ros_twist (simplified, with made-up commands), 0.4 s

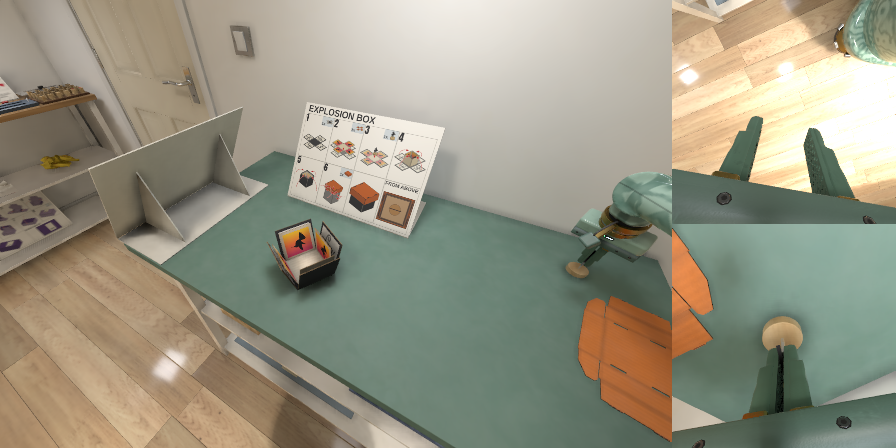R 580 -595 852, 13 -19 -97, 82 58 0, 3. L 322 463 976, 0 0 -100, -91 -42 0, 40. Base. Camera 173 -1 1325, 75 -1 -66, -1 -100 0

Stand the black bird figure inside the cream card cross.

right_twist: {linear: {x: 0.000, y: 0.000, z: 0.184}, angular: {x: 0.00, y: 0.00, z: 0.00}}
right_gripper: {position: 0.000}
left_twist: {linear: {x: 0.000, y: 0.000, z: 0.000}, angular: {x: 0.00, y: 0.00, z: 0.00}}
left_gripper: {position: 0.040}
cmd_vel: {linear: {x: 0.000, y: 0.000}, angular: {z: 0.000}}
